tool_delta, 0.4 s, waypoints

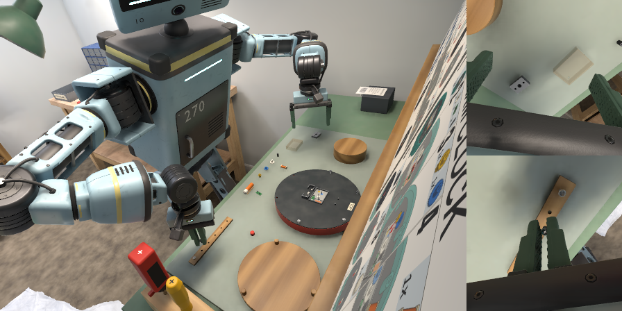R -198 591 477, -1 100 1, -100 -1 -8, 8. L 193 523 887, 0 100 -1, -99 0 14, 110. Base. Camera 651, -10 57 82, 98 18 0

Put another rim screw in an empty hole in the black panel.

R456436464500500500497 L500500500 B500500500
